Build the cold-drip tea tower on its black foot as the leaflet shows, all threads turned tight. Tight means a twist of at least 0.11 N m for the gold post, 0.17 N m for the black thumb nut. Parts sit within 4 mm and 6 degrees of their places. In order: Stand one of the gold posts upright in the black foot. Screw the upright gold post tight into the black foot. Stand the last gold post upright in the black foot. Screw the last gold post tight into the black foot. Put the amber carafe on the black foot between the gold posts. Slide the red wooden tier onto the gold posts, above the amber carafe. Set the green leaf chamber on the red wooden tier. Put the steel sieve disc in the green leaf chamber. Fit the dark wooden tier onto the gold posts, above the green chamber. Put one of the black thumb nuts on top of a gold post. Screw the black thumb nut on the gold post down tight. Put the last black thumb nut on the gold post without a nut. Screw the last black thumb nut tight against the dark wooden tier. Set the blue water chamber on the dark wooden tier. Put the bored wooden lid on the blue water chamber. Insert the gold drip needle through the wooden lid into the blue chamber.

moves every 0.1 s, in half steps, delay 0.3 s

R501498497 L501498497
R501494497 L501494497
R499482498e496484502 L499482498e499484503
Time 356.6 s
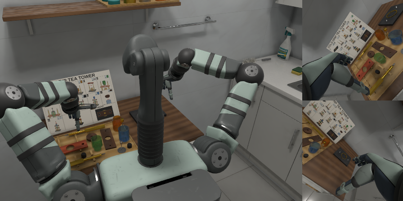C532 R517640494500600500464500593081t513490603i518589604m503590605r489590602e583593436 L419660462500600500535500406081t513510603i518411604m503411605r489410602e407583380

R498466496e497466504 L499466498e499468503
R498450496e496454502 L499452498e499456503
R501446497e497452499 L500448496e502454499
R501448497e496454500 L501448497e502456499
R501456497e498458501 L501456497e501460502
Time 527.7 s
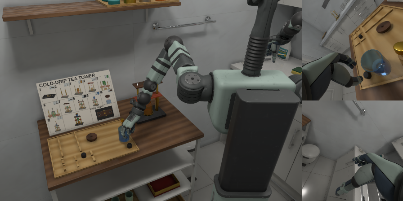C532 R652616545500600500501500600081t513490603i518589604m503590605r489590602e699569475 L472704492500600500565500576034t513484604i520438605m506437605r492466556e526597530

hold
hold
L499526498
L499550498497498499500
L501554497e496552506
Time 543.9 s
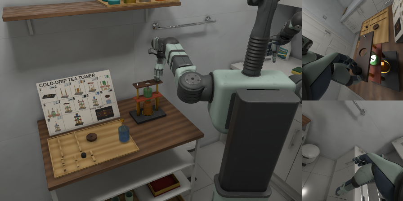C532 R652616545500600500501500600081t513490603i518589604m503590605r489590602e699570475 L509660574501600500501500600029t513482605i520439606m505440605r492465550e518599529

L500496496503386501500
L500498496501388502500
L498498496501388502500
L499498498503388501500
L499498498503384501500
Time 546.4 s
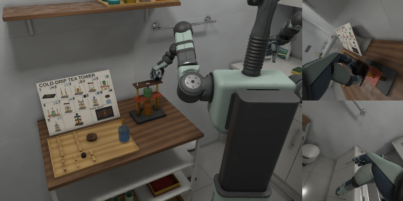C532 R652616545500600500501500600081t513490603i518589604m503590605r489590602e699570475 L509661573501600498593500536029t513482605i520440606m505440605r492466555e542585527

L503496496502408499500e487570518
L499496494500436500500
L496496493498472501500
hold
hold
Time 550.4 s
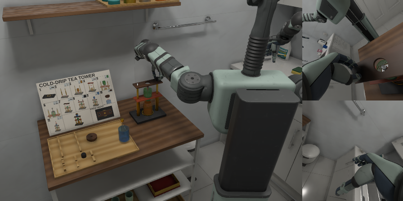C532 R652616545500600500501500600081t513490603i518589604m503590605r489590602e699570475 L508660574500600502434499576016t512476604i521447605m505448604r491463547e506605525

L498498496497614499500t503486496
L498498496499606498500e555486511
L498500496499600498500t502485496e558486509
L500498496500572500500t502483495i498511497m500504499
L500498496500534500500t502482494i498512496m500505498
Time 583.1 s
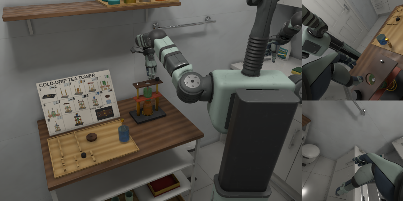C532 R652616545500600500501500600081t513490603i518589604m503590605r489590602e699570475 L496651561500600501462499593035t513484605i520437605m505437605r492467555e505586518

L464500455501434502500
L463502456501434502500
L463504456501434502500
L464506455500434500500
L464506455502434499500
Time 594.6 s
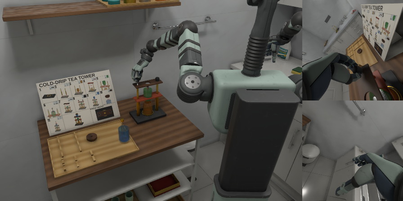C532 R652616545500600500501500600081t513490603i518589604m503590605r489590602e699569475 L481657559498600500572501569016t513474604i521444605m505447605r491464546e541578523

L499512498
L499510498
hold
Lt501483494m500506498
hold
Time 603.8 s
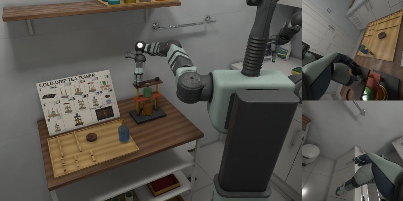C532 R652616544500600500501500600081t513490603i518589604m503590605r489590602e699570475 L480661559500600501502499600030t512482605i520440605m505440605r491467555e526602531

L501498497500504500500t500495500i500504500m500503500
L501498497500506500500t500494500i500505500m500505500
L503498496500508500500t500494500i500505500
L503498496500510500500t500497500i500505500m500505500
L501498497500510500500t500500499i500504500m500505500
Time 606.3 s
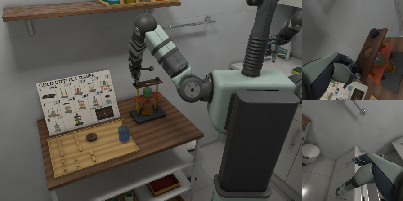C532 R652616544500600500501500600081t513490603i518589604m503590605r489590602e699570475 L481661559500600499488499401017t513475604i520445605m505446604r491464547e491565485

L504498498497616499500t501485495i498509497m500505498
L504498498497616499500t501483494i498510497m500506498
L503498496497616499500t501482494
L503498496497614499500
L503498496497614499500
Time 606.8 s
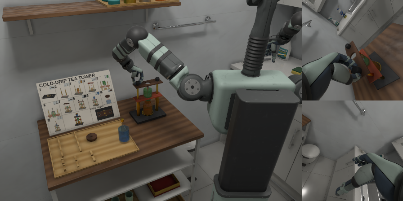C532 R652616545500600500501500600081t513490603i518589604m503590605r489590602e699570475 L481661560499600500414499450017t512475604i520445605m505446604r491464547e485576493

L503498496497614499500t501484495m500505498
L503498496497614499500t501482494m500506498e537556562
L502498495498614501500t501485495i499509497m500505498e552528559
L502498495498614501500t501483494i499510497m500506498e561500550
L502496495498614501500t501488497i499508498m501503499
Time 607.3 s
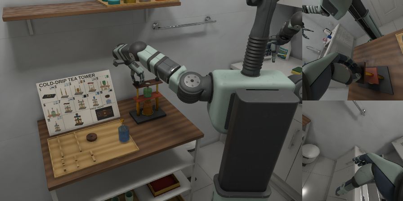C532 R652616545500600500501500600081t513490603i518589604m503590605r489590602e699569475 L480661560500600501417499556016t512475604i520445605m505446604r491464547e488599512

L503496496497612499500e559492538
L500498496499606498500e559488533
L500498496500598500500e565488532
L500498496500574500500e558496527
L500498496497540499500t502485495m500505498
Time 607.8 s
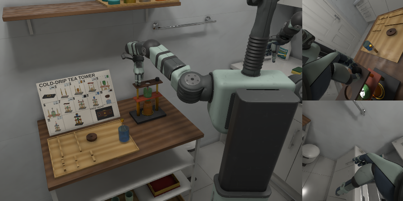C532 R652616545500600500501500600081t513490603i518589604m503590605r489590602e699569475 L480661559501600501503499600017t512475604i520445605m505446605r491464547e503597522

L500498496t501487496m499504499
Lt501488496
hold
hold
hold
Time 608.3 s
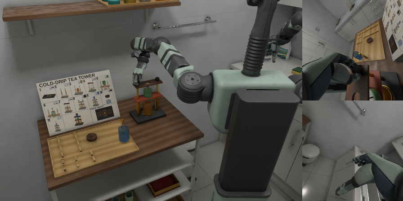C532 R652616545500600500501500600081t513490603i518589604m503590605r489590602e699570475 L480661559501600500536500593017t512475604i520445605m505446605r491464547e511597526

L502496495
hold
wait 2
L502496495500498500500t501490497i499506498
L502496495500494500500t500496499i500502499m500501499
L499496494503490501500t500501500i500499500m500499500
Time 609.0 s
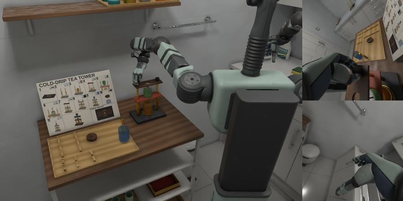C532 R652616545500600500501500600081t513490603i518589604m503590605r489590602e699570475 L480661559501600500535500594017t512475604i520445605m505446605r491464547e511596526

L502496495503490501500
L502498495500490500500i500499500m500499500
L501498497500484500500t501500500i500498500m500498500
L499500498501452502500t500502500i500497500m500497500
L498500496503418501500t500503499i500497500m500496500
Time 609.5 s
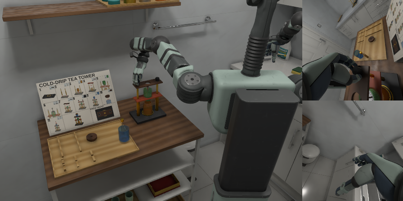C532 R652616545500600500501500600081t513490603i518589604m503590605r489590602e699570475 L480661559501600500529499596021t512478605i520444605m505445605r491464547e510595525

L500500496502396499500
L500498496503390501500t500502500r500501502
L501498497501386502500i500499500m500499500r500502505
L501498497501384502500r500502506
L501498497503384501500t501500500r500501505
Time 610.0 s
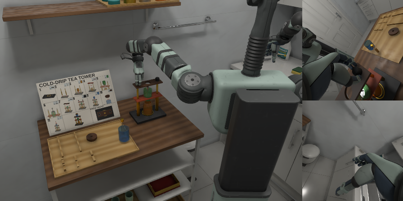C532 R652616545500600500501500600081t513490603i518589604m503590605r489590602e699570475 L480661559501600501460499592027t512481604i520441605m505441605r491464547e499595519

L501498497503386501500m501499500r500500504
L500498496503388501500
L500498496503386501500
L501498497503386501500
L501498497503386501500e462470405
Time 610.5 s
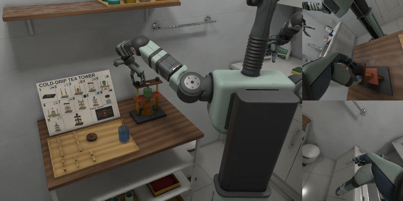C532 R652616545500600500501500600081t513490603i518589604m503590605r489590602e699570475 L480661559499600501401499514029t512481604i520440605m505440605r491466555e486588503

L501498497503386501500
L501498497503388501500
L501498497503388501500
L502498499503386501500e517460471
L502496499504386503500e555430515
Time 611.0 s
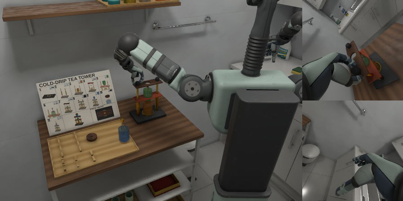C532 R652616544500600500501500600081t513490603i518589604m503590605r489590602e699569475 L481661559500600500436500423029t512481604i520440605m506440605r491466555e477580480

L502494499504386503500e587416553
L503496501503388501500
L503498501504388500500
L502500499504388500500
L499498498504386500500
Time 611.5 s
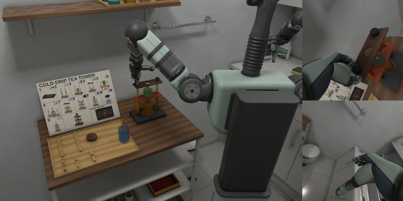C532 R652616545500600500501500600081t513490603i518589604m503590605r489590602e699569475 L481661559499600498532498405029t512481604i520440605m506440605r491466555e490565484

L502498499504384500500
L502498499503384501500
L502500499503386501500
L499498498503386501500
L498498496503386501500
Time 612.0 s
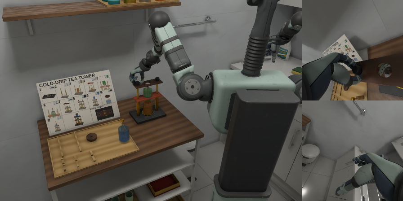C532 R652616545500600500501500600081t513490603i518589604m503590605r489590602e699569475 L481661558500600499597499477029t512481604i520440605m506440605r491466555e511565506

L497500495502388499500e546578571
L498500496502396499500
L499498498502404499500e545600560
L502500499502406499500e539604547
L503498501502406499500e519594533
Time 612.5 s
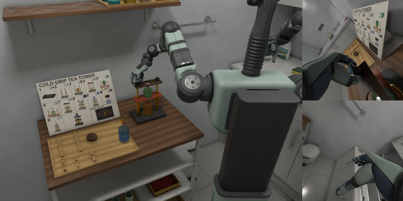C532 R652616545500600500501500600081t513490603i518589604m503590605r489590602e699569475 L480661558501600500578500563029t512481604i520440605m506440605r491466555e521578521

L503496501502412499500
L502496495500442500500
hold
hold
hold
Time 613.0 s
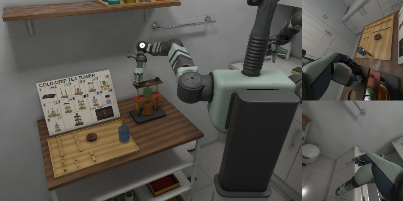C532 R652616545500600500501500600081t513490603i518589604m503590605r489590602e699570475 L480661559500600501507499600029t512482604i520440605m506440605r491466555e527601531

L501498497
hold
L499500498500502500500t500497500i500503500m500503500
L499500498502506499500t500496500i500504500m500504500
L502500499502508499500t500496500i500504500m500504500
L501498497500510500500t500496500i500504500m500504500
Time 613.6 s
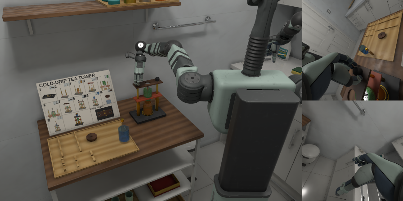C532 R652616545500600500501500600081t513490603i518589604m503590605r489590602e699570475 L480661559500600500503500600029t512481604i520440605m506440605r491466555e526603531

L501500497500510500500i500504500m500504500
L501500497500510500500t500501500i500501500m500502500
L500500496500532500500t500494498i499502499
L498500496500568500500t501487496i499505498m499504498r500500498e511442486
L499500494497596499500t501482495i499507498m499506497
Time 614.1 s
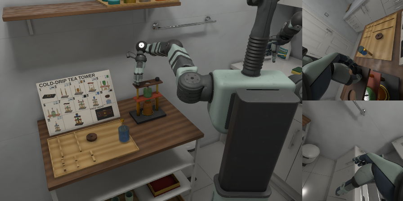C532 R652616545500600500501500600081t513490603i518589604m503590605r489590602e699570475 L480661559501600501511499599020t513478604i520445605m506445605r491466555e527601531

L499498494498608501500t500487497i499506499m500505498r500500498e485388452
L500498496498612501500t500486496i499507498m500506498r500500498
L500498496500614500500t500484495i499508498r500500498
L498500496500612500500t500483494i499509497m500508497r500500498
L498500496500612500500r500500498
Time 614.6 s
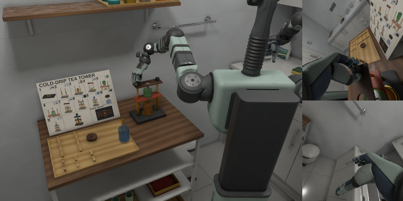C532 R652616545500600500501500600081t513490603i518589604m503590605r489590602e699569475 L480661559501600499566500575018t514476604i520446605m505446604r491466553e526584525

L498498496500612500500r500500498
L498498496498612501500t499483495r500499498
L498498496498612501500
L498498496497612499500
L496500497497610499500r500499498
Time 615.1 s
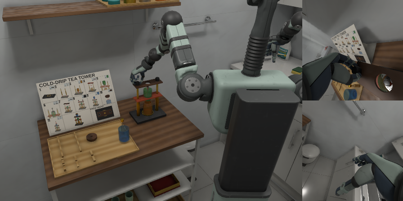C532 R652616545500600500501500600081t513490603i518589604m503590605r489590602e699569475 L481662559501600499596499472017t514475604i520445605m505446605r491466550e517562505

L496500497497614499500
L496498497498614501500
L499498498498616501500
L499498498498614501500e442544486
L499498498498614501500
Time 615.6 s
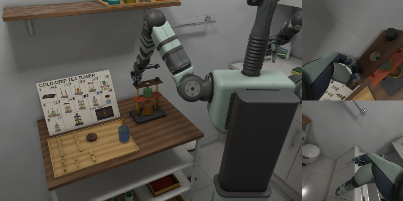C532 R652616544500600500501500600081t513490603i518589604m503590605r489590602e699569475 L482662559500600499538498407017t513475604i520446605m505445605r491464547e500561490

L500498500499616498500
L502498499497614499500
L502498499498614501500
L502498499498614501500
L504498498497614499500
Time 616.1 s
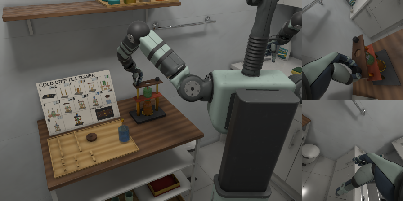C532 R652616545500600500501500600081t513490603i518589604m503590605r489590602e699569475 L481661559500600500440500420017t513475604i520446605m505446605r491464547e486572488

L504498498497614499500
L504498498497614499500
L504498498497614499500
L504498498497612499500e543548559
L504498498498614501500e557518556
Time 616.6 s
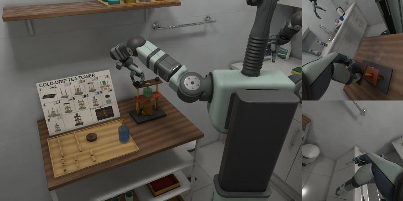C532 R651616545500600500501500600081t513490603i518589604m503590605r489590602e699569475 L480661559499600501400499509017t513475604i520446605m505446605r491464547e484591504

L504498496498614501500e564490548
L504498496498616501500
L503498496499612498500e557492534
L503498496499602498500e561490532
L503498496499592498500e568492533
